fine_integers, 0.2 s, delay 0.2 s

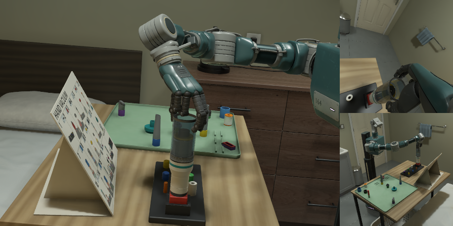R 572 166 254, -1 0 -100, -46 89 1, 64, tips 15 7 124, 24 87 125, 6 86 126, -10 40 66, -21 39 60. Base. Camera 880 1192 615, -24 -92 -31, -97 23 7
57155,16639,25376,7420,-30484,-86,6431,1451,705,12434,2415,8665,12534,647,8607,12559,-971,4024,6577,-2124,3933,5960,0,0,0

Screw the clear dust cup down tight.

57164,16681,25581,9709,-29849,-68,6436,1457,713,12436,2417,8668,12532,648,8588,12556,-972,4026,6581,-2105,3934,5972,-6,-6,-1
